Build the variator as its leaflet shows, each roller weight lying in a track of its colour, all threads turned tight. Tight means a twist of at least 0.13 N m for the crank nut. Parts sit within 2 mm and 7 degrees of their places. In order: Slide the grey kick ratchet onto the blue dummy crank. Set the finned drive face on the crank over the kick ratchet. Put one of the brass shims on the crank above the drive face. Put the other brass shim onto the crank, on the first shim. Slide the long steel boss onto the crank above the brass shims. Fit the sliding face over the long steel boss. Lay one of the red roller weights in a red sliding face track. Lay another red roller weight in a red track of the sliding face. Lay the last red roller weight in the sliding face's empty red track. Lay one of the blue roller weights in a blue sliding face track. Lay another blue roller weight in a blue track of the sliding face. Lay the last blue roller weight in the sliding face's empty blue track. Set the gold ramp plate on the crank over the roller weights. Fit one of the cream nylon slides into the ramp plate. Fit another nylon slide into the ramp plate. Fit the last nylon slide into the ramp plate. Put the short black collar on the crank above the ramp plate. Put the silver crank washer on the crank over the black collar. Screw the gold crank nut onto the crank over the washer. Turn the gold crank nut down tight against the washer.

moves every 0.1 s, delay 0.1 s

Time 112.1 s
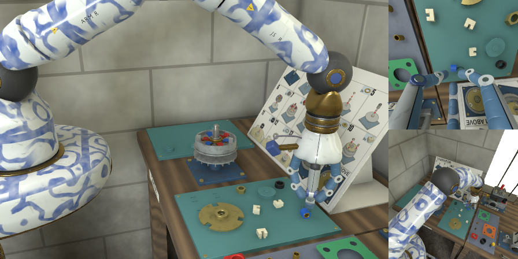C523 R557599402500600499534501594022t500481647i517510647m484510647e487495405

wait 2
R500507500t500498500i502501500m498501500
R499514500
R500515500
R500512500
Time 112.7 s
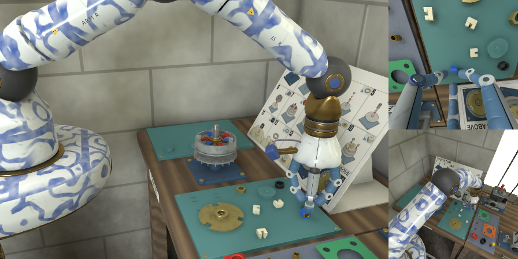C523 R557602402500600499534501594025t500480647i518510647m483510647e488496405

R500509500
R500507500
Ri499500499
R500502500
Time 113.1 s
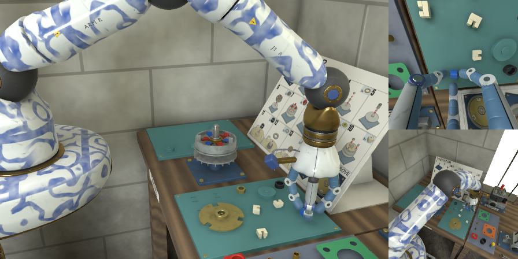C523 R557607402500600499534501594026t500479647i519511647m482511647e489498405

hold
hold
R500500500t500503500i498499500m503498500
Rt500505500i496498500m505497500
Rt500505500
